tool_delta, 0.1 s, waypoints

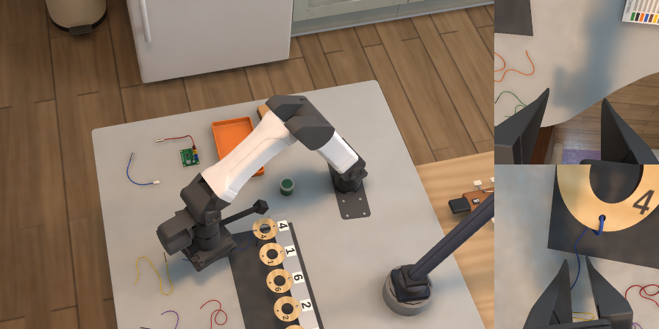R -43 1414 742, 1 100 0, 60 -1 -80, 26. L -3 1330 293, 0 100 1, 11 1 -99, 75. Camera 1438, 0 83 56, 100 0 0

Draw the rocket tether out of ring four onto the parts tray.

R500500504500500500500
